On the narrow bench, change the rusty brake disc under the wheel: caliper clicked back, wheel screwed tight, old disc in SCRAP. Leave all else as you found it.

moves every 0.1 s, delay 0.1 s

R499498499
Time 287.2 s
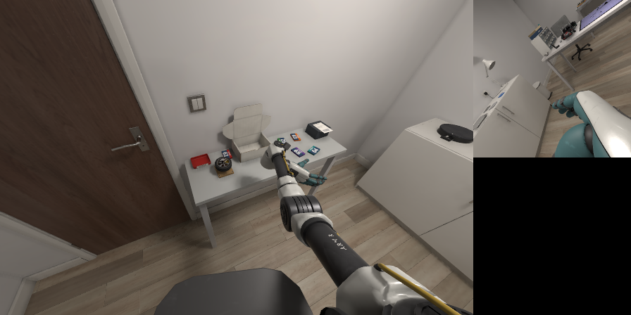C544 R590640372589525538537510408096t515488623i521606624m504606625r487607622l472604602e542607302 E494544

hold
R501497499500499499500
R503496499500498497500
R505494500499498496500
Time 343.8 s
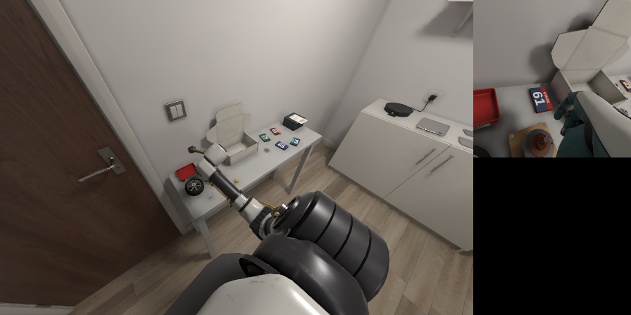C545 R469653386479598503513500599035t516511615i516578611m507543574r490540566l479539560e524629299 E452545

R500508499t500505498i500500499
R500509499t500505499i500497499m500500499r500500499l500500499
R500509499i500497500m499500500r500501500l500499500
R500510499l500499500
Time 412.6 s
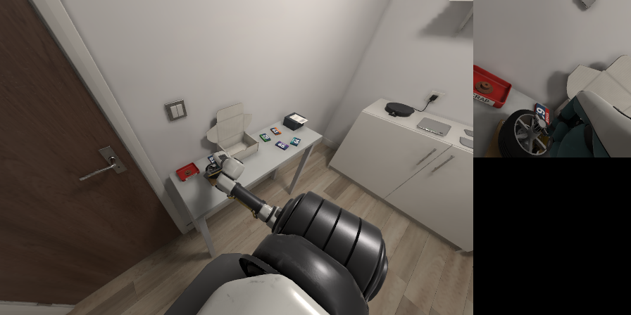C545 R474654385486594531461466585000t521544580i516554626m506544574r490540566l478539559e545629292 E452545

R486499489500504500500i501493498
R482499494500504500500i501493498
R481499498500504500500i500497499
R483498505500504500500
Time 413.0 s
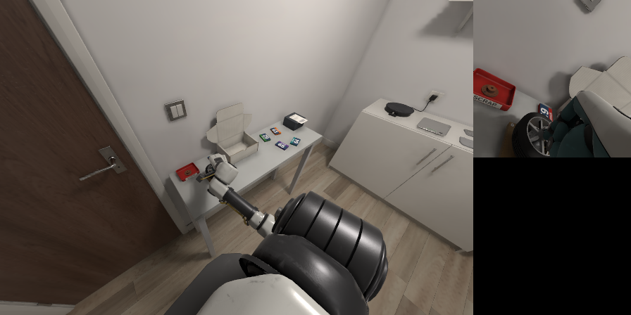C545 R469654383488594532465466587000t521544580i518545624m506543574r490540566l478539559e538632288 E452545

R487498510500503500500
R493499514500503500500
R499499515501504500500
R506499514501505500500
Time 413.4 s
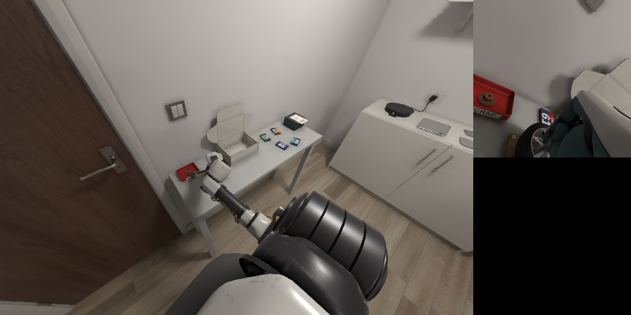C545 R466654387489594532469466589000t521544580i518544623m506543574r490540566l478539559e530633290 E452545

R511499511500504500500
R514498506500504500500i499503501
R517499501500504500500i499504501
R516499494500504500500i499504501
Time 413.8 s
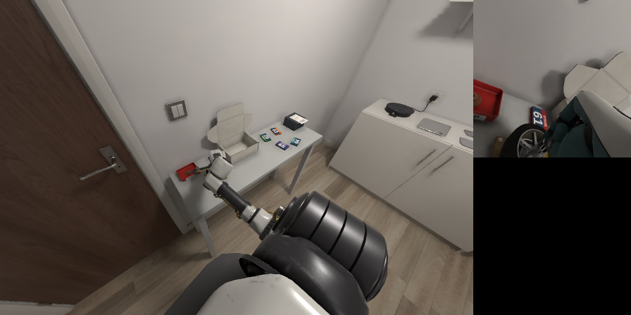C545 R470654391491594533475466590000t521544580i518545624m506543574r490540566l478539559e532632293 E452545

R514499489500504500500i499504501
R508498485500504500500i499505501
R503499483500504499500i499504501
R495499484500504500500
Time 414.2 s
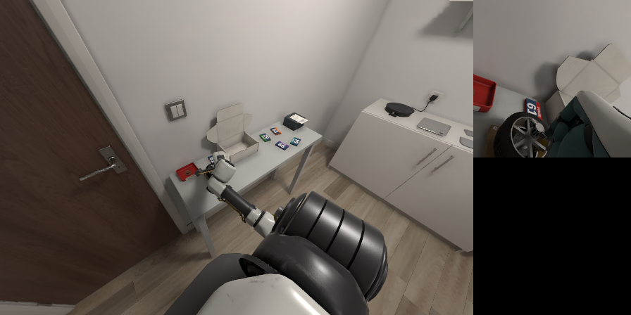C545 R475654386493594534481466592000t521544580i517549625m506544574r490540566l478539559e535633289 E452545

R490499486500504500500
R485499490500504500500i499503501
R483499495500504500500
R482499501500504500500i499501500
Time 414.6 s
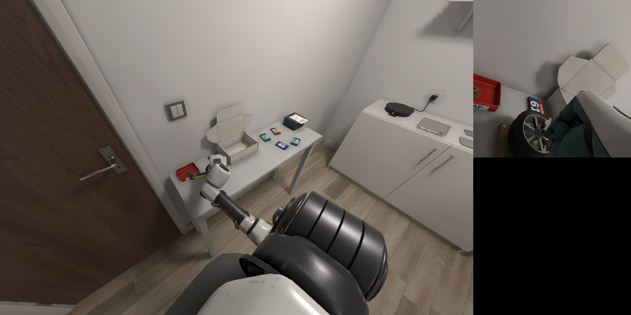C545 R470654382495594534486466593000t521544580i517551625m506543574r490540566l478539559e528635284 E452545

R483498506500504500500
R487498511500504500500i499500500
R493498514500504500500i499504501
R501499515500504500500i499503501
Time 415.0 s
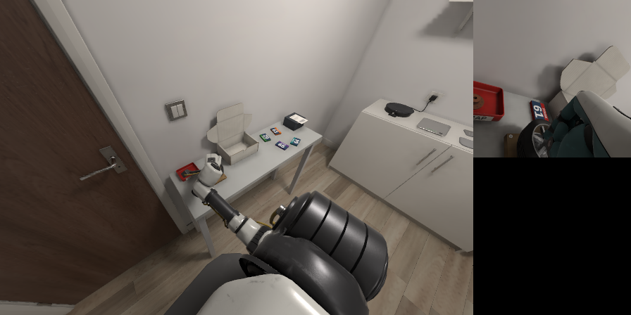C545 R466654386497594534492466594000t521544580i517547624m506543574r490540566l478539559e520634287 E452545

R506499514501504500500i499503501
R511499510501504500500
R514498505500504500500
R516498499500504500500
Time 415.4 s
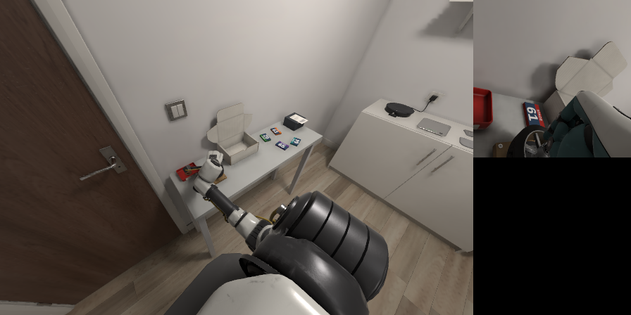C545 R470655390499594534497466594000t521544580i517548624m506543574r490540566l478539559e522633290 E452545

R516498495500504500500i499503501
R513499489500504500500
R508499485500504499500i500499500
R501499483500504500500
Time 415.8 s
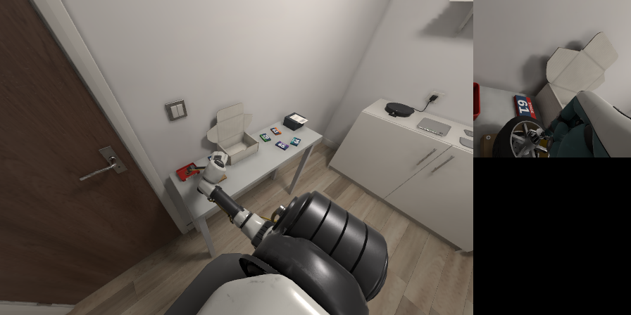C545 R475654387501594534502466594000t521544580i516552626m506543574r490540566l478539559e525634288 E452545

R495499484500504500500
R490498487500504500500i500498499
R485498491500504500500i501495498
R483498496500504500500i501494498
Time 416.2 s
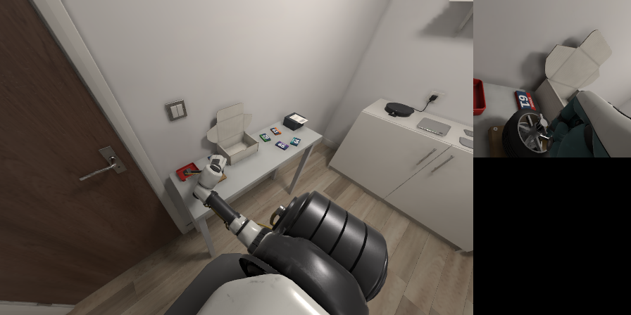C545 R472655383502594534507466594000t521544580i516553626m506544574r490540566l478539559e522635284 E452545

R482498502500504500500
R484498508500504500500
R487499512500504500500i500501500
R494499514500504500500i500501500
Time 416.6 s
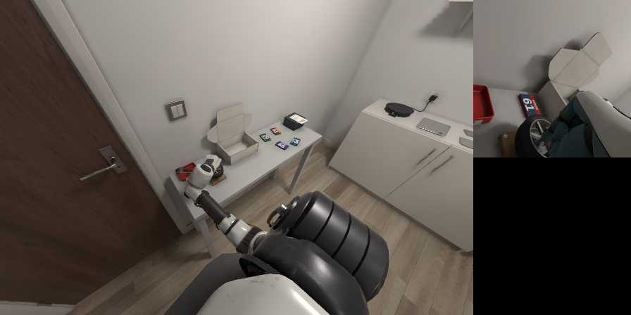C545 R466655385505594534513466593000t521544580i518545623m506543574r490540566l478539559e512633286 E452545

R499499514501504500500
R502498509i499504502
R501498503
R500498500500500500500i499503501
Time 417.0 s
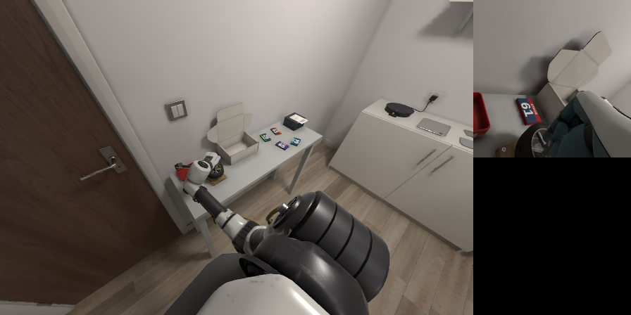C545 R466655389506594534516465592000t521544580i518545623m506543574r490540566l478539559e510632289 E452545

Ri499502500
Ri500501500
R501498500
R503498501i499502501
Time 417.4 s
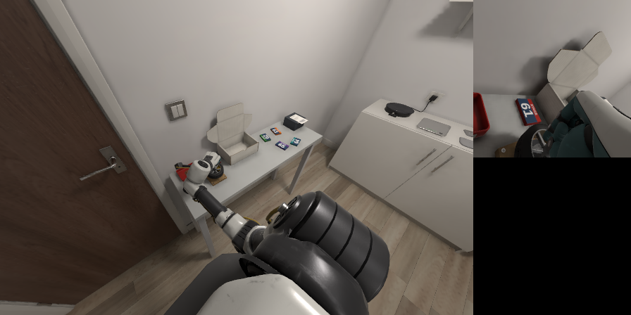C545 R466655389506594534516466592000t521544580i518545623m506543574r490540566l478539559e510632289 E452545

R505498503i499503501
R505498503i499502501
R505498502i500501500
R505499500
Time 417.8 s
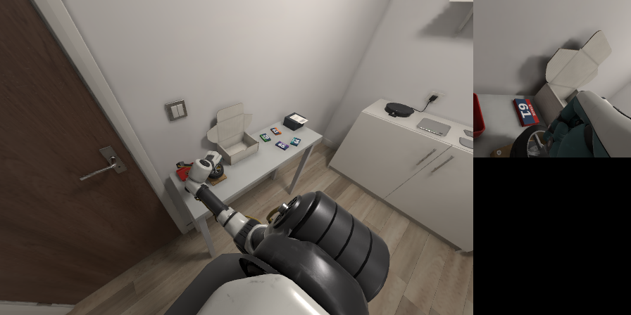C545 R468655390506594534516466592000t521544580i518545623m506543574r490540566l478539559e512632290 E452545

R505499500i500499500
R506498499i500501501
R507498499i500499500
R508498498i499501500
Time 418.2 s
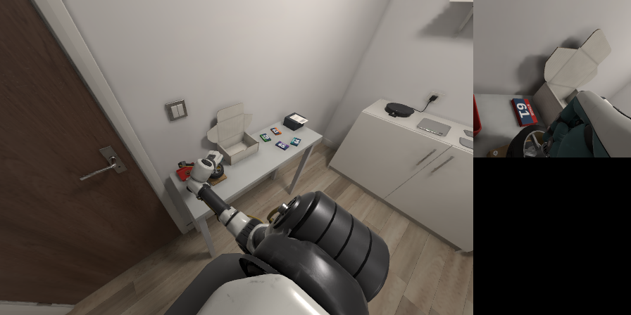C545 R469655390506594534516466592000t521544580i518544623m506543574r490540566l478539559e513632290 E452545

R508498497i499503500
R509498496i499504501
R510498495i499505501
R512498494i499505501
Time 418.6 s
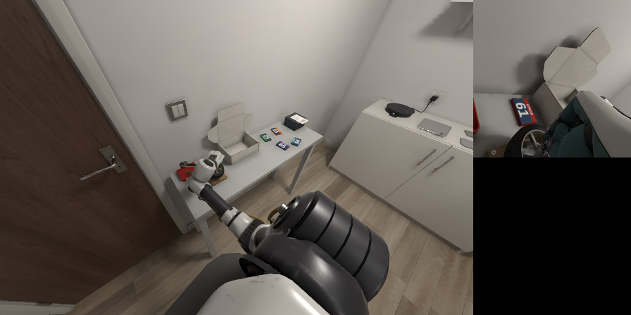C545 R471655390505594534516466592000t521543580i518544623m506543574r490540566l478539559e516632290 E452545

R513498494i499505501
R513499493i499503500
R502497498500500500500i499503500
Ri498503501
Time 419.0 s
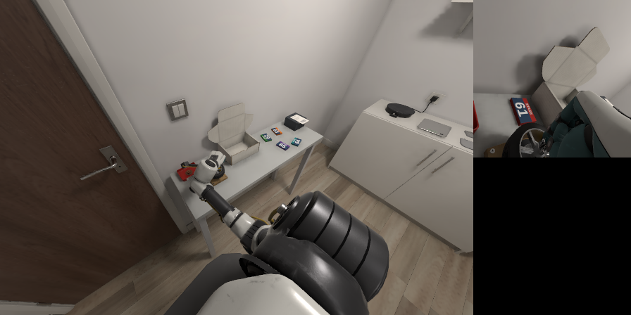C545 R472654389504594534516465592000t521544580i518546624m506543574r490540566l478539559e519633289 E452545

hold
hold
Ri499504501
R504498498
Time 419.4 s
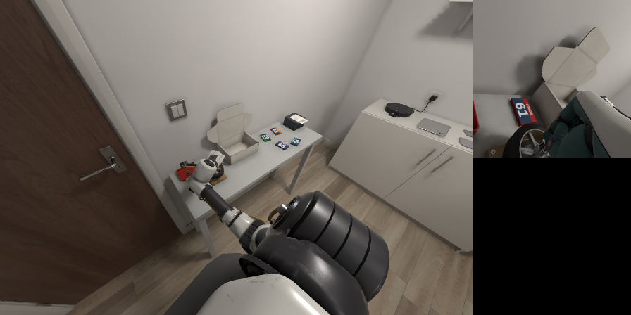C545 R471654390503594534516466592000t521544580i517546624m506543574r490540566l478539559e516633290 E452545

Ri498504501
R501494498i498505501
R496488498
R497478496501499500500i498506501
R502471491501496501500i498506501
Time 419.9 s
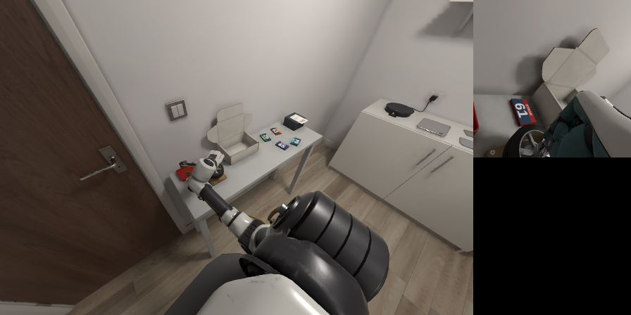C545 R470653390504594534516466592000t521544580i517548624m506543574r490540566l478539559e515632290 E452545

R513470482501491501500i499502501
R523473472502486501500i500501500
R529476466503483502500i500499500
R530477465503483503500
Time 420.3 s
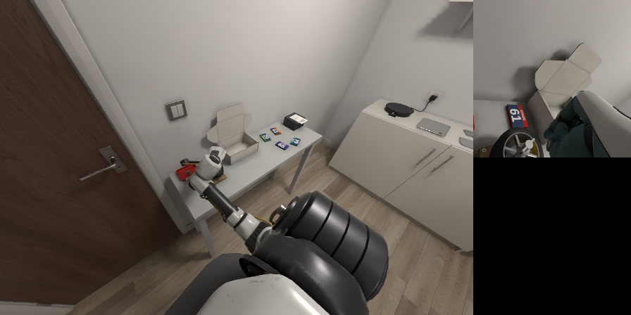C545 R476641382497593537504464593000t521544580i517549625m506543574r490540566l478539559e530634286 E452545

R527479469502484502500i500499500
R522482473502487501500
R515487480501490501500
R509491486500493501500
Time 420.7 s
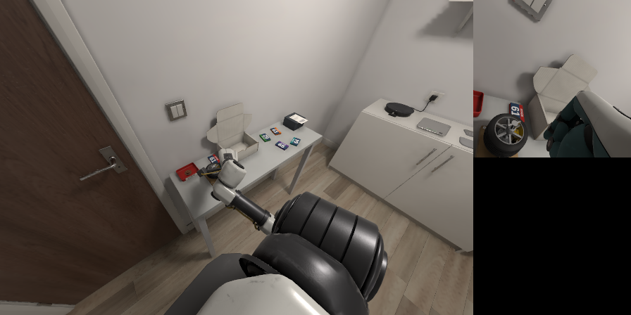C545 R485633371487591538486460591000t521544580i517548625m506543574r490540566l478539559e557627285 E452545

R504495493500496501500
R500497497
hold
hold
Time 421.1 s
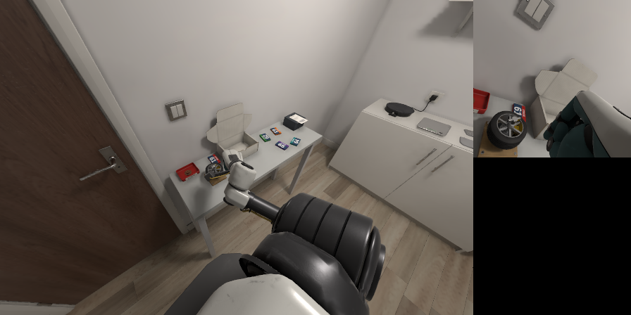C545 R487632368484591538482460590000t521544580i517548625m506543574r490540566l478539559e563623287 E452545

hold
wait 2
R498499500
R497499500
hold
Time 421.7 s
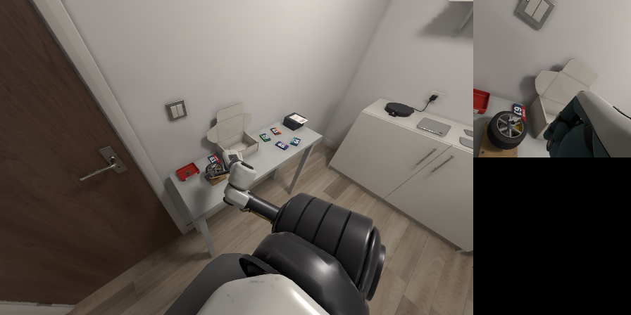C545 R487632368484591538482460590000t521544580i517548625m506543574r490540566l478539559e563624287 E452545

R498499500
hold
hold
Rt500500502i500503501m500500501
Rt499498518i499517504m500501512r500499505l500500501
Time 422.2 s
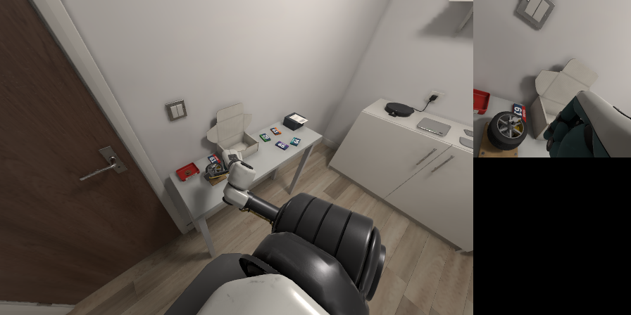C545 R487632368484591538482460590000t521544581i517548625m506543574r490540566l478539559e563624287 E452545

Rt497481538i500532504m498512532r499502526l501497514
Rt495458540i502548499m498541546r498529551l499510539
Rt496448523i504537497m498554537r498557548l495544546
Rt498464506i504524496m500544516r499557526l494566526
